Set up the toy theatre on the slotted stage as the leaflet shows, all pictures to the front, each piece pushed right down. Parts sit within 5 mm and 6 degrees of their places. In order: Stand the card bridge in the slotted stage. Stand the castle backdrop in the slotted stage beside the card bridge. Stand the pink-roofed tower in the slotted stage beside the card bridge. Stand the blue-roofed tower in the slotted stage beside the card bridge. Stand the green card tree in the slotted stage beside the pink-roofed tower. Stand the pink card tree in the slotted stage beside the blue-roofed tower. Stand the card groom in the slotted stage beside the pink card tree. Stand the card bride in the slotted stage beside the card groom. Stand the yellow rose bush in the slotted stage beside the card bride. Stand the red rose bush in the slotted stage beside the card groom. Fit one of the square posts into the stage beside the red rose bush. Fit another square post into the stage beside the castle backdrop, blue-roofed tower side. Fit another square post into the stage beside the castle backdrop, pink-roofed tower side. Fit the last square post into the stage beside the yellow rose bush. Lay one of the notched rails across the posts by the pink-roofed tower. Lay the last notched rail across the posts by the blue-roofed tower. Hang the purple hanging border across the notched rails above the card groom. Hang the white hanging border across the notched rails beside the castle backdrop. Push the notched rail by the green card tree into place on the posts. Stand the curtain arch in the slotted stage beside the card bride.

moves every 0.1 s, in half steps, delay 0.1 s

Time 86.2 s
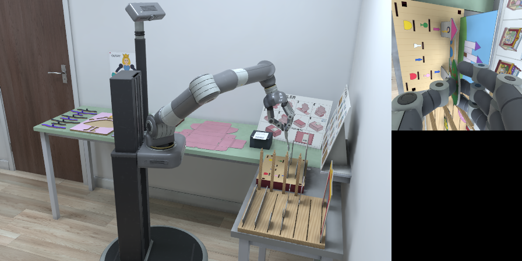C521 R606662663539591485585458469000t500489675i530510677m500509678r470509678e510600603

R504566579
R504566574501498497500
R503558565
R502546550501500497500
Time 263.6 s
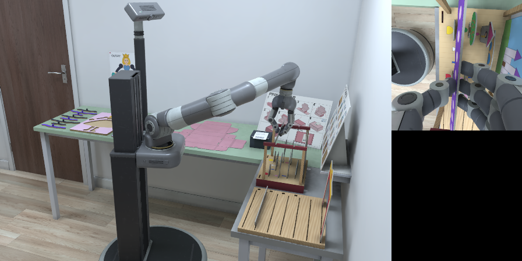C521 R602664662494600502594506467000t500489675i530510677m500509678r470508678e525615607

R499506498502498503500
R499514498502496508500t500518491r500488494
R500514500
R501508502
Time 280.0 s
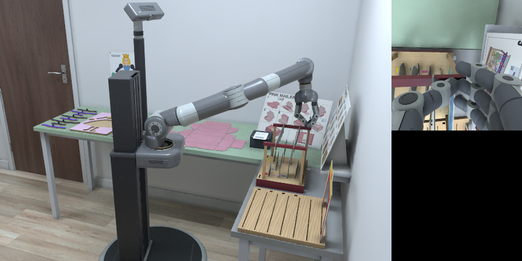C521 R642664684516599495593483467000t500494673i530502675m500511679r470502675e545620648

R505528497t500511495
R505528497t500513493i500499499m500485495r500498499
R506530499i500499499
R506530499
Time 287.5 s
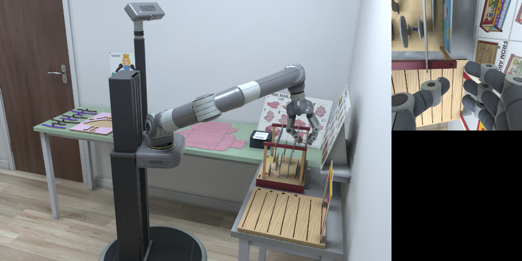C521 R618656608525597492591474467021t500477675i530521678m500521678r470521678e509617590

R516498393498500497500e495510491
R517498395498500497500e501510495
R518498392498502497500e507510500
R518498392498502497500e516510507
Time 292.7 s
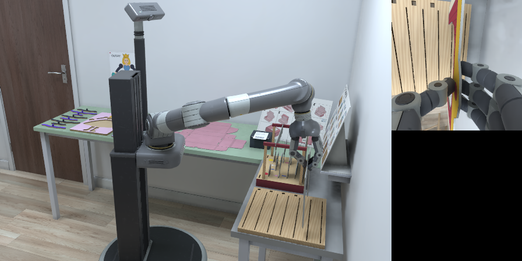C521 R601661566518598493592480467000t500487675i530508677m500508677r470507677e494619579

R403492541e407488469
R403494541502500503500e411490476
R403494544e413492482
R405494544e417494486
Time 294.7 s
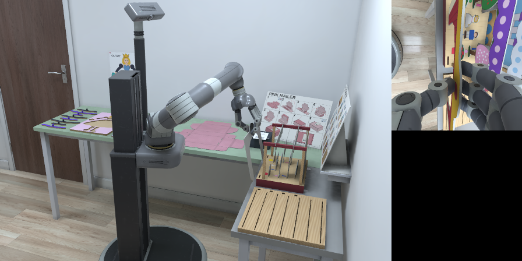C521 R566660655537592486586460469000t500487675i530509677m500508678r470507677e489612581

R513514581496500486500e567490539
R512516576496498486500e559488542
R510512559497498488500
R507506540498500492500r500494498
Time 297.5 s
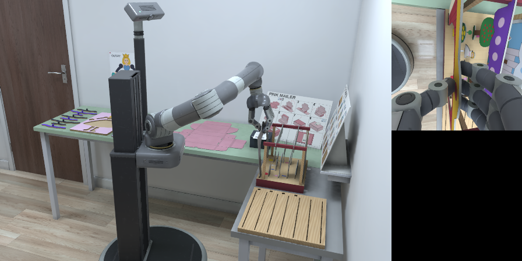C521 R584664669520598495592479468000t500487675i530508677m500508677r470508677e512613594

R507510496
R502510499500500500500
hold
R500508500
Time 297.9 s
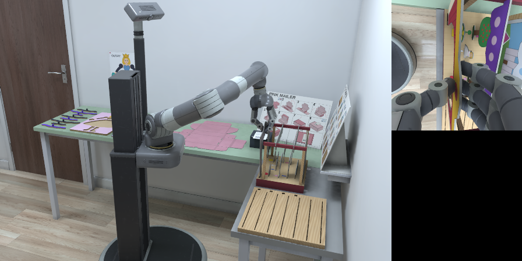C521 R585664668520598495592480468000t500487675i530508677m500508677r470508677e512613595

R497498499
R496486500
R490486503497500495500r500492497
R483494507496500489500
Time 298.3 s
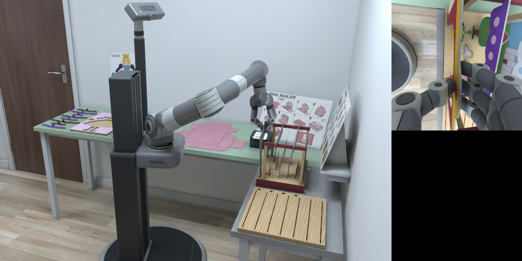C521 R584662669522597494592477468000t500487675i530508677m500508678r470508678e511611595

R477502509495500487500
R476502507495500487500
R477502509496500486500e488504488
R476504510497500488500e491506489
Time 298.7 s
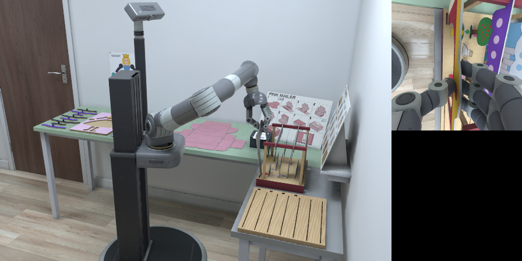C521 R579663671532594491589466469000t500487675i530508677m500508678r470508678e508611593

R476504507496500489500e489500493
R476504507495500487500e488496495
R476502510495500487500e491494496
R477502509495500487500
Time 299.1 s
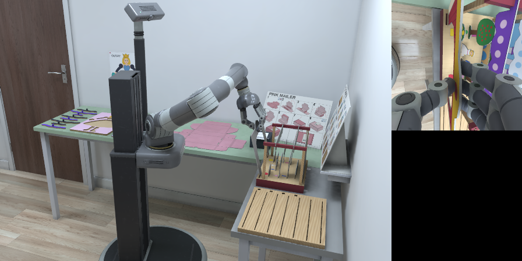C521 R574664672541590488585457470000t500487675i530508677m500508678r470508678e505610591

R479504508496500489500
R482502506497500490500
R490502503
hold
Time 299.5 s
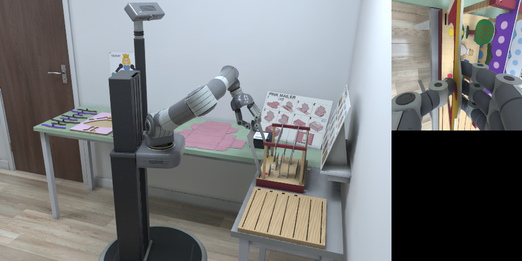C521 R571664674547587485582451471000t500487675i530508677m500508678r470508678e504609591

R500500500
hold
R498500501
R490508503499500494500
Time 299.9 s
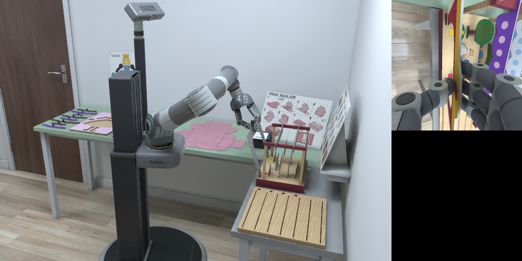C521 R570664674547587485582451471000t500487675i530508677m500508678r470508678e504609591

R482516506497500490500
R480518505496500489500
R482518506496500489500
R485514506
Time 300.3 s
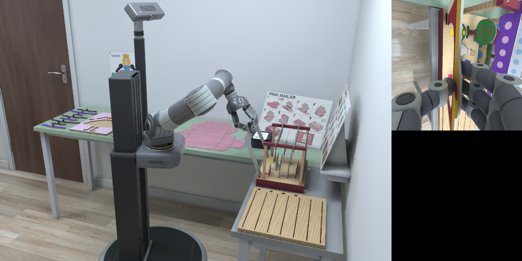C521 R566668675554582483578443473000t500487675i530508677m500508678r470508678e504608591

R489508504499502498500
R492506502
R492504502
R490504503
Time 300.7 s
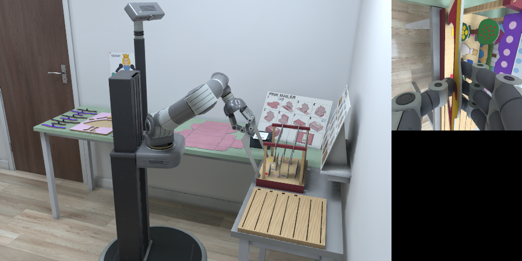C521 R565670676555582482577443472000t500487675i530508677m500508678r470508678e504608592

R497502502501500502500
R519492493505500513500
R544482484508500525500
R557482478511500531500e513522495
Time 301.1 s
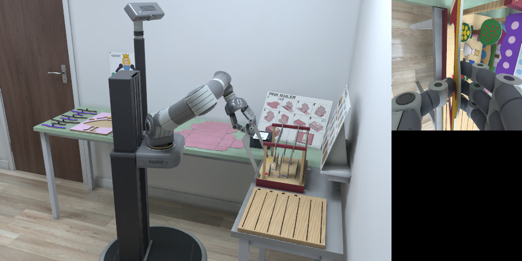C521 R569668674546587485582451471000t500487675i530508677m500508678r470508678e505609591

R558484480513500530500e519520500
R556488481511500526500e521512508
R553492483508498525500e524506514
R545496485508500521500
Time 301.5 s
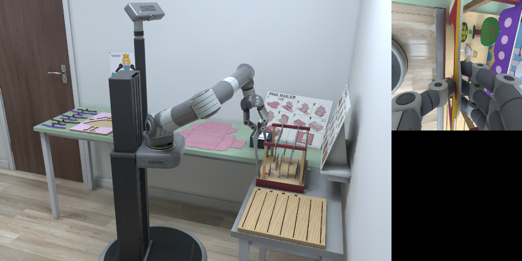C521 R580665670526596493591473468000t500487675i530508677m500508678r470508678e509612593

R534498487506500515500
R519500493502500508500
hold
hold
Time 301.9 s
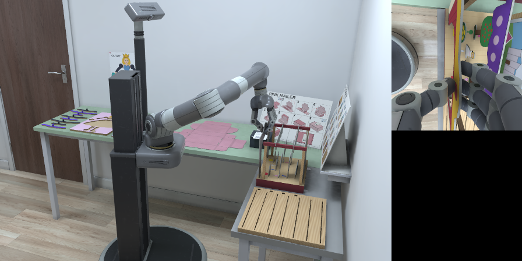C521 R585665668518598495593482467000t500487675i530508677m500508678r470508678e512612595

hold
R503508498501500502500
R507514496502500503500
R510518497502500503500
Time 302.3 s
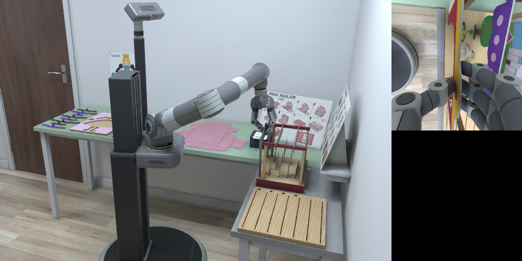C521 R586667668517599496593483467000t500487675i530508677m500508678r470508678e513613595

R508518498500500504500
hold
hold
hold
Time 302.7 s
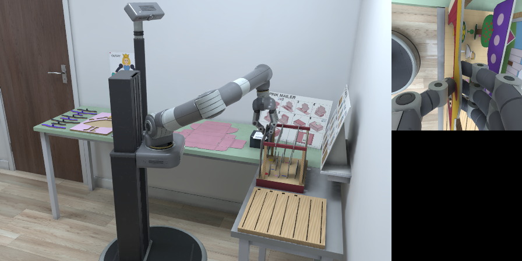C521 R587668668515599496593484467000t500487675i530509677m500508678r470508677e513613595

R500510500t500509496i500496498m500495498r500496498
Rt500501500i500499500m500499500r500499500
Rt500498500i500501500m500501500r500501500
Rt500497500i500503500m500503500r500503500
Rt500496500i500504500m500504500r500504500
Rt500494500i500507500m500508500r500508500
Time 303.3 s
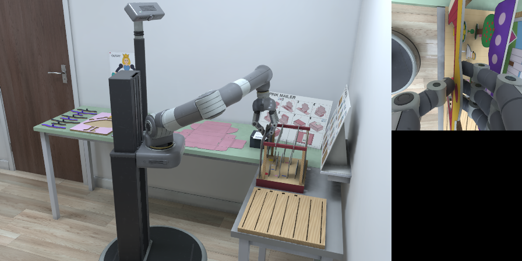C521 R587669668515599496593485467004t500484675i530511677m500511678r470511678e514614595

hold
R500500500t500498500
hold
Rt500500501
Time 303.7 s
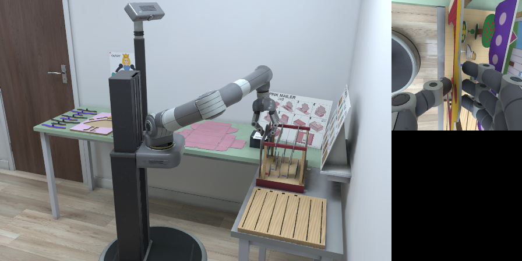C521 R587669668515599496593485467014t500480676i530517678m500518678r470517678e514614595

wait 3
R500482500t500496500i500505500m500505500r500505500
R500462500t500487500i500514501m500513500r500513500e494486506
R498444501t500479499i500518500m500517500r500518500e493476511
R499438498t500479499i500519500m500519500r500519500e489468513
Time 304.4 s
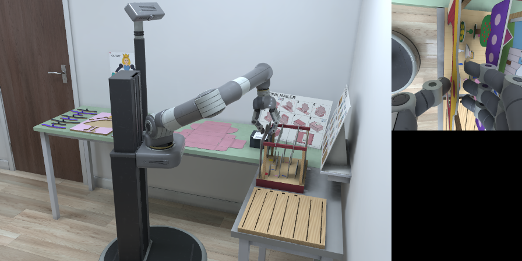C521 R587662668515599496593484467035t500470676i530528678m500528678r470528678e513611597

R499450494500500500500t500485500i500514500m500514500r500514500
R499468482t500492500
R498480457
R495486433
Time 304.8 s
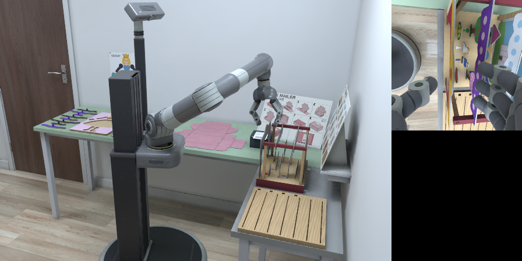C521 R586653663515599496593484467063t500456676i530542678m500542678r470542678e508606596

R493484414e451500464
R493482402e445500463
R493484397497500499500e443498466
R491484398e444496472
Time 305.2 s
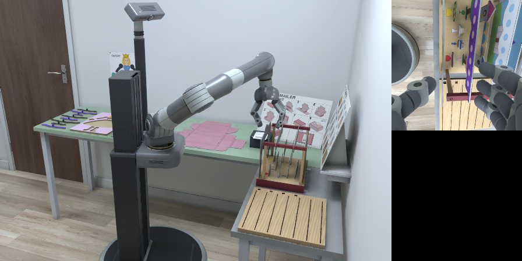C521 R585650642516599496593484467064t500455676i530542678m500542678r470542678e496606588

R491484398497500499500e446496476
R493484397e451496480
R493488397497502499500e453496484
R494490399e457498486
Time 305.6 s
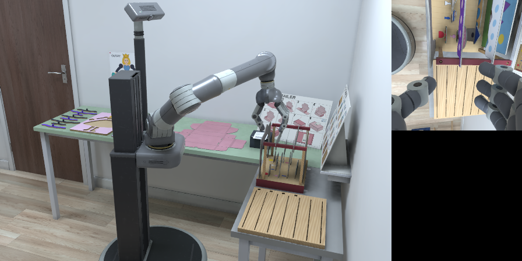C521 R583647622516599495593483467064t500455676i530542678m500542678r470542678e485606583

R492492405497500499500e462500487
R492494412e468500489
R495496433
R498496457
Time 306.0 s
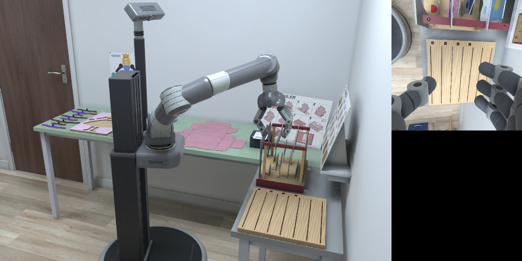C521 R581645600517598495593482467064t500455676i530542678m500542678r470542678e478606581

R499498479
hold
hold
hold
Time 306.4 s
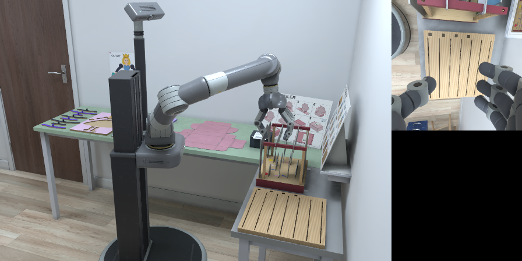C521 R581645597517598494593482467064t500455676i530542678m500542678r470542678e477605581

hold
hold
hold
hold
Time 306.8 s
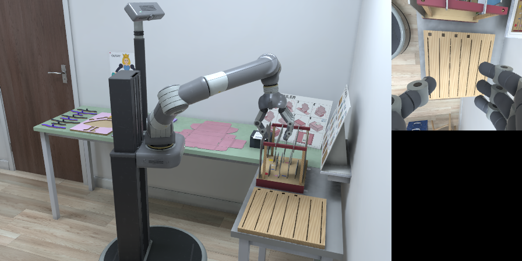C521 R581645597517598494593482467064t500455676i530542678m500542678r470542678e477605581

hold
hold
hold
hold
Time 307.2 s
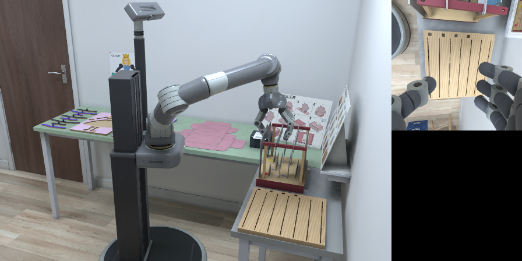C521 R581645597517598494593482467064t500455676i530542678m500542678r470542678e477605581

done
